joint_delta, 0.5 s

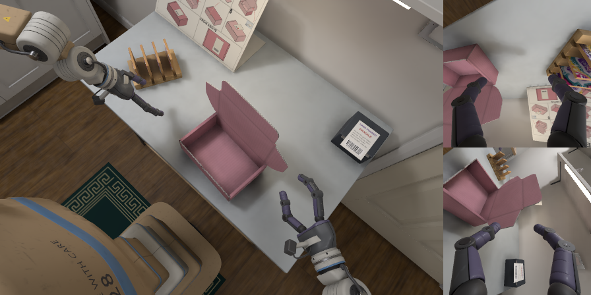R joints 66 65 -94 106 3 15 93, 472 -180 1063, 50 83 -24, 47 -3 88, 59, tips 0 -38 146, 0 38 147. L joints 99 61 -113 120 -46 -20 35, 432 286 979, 46 -24 -86, 31 95 -9, 110, tips 0 64 146, 0 -63 147. Torso joints 571. Base. Camera 256 -121 1670, 27 20 -94, 67 -74 4

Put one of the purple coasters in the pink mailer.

R500498500498499500501501t500500500i500500500 L355787461393877705015499t500499500i500500500 B500500500
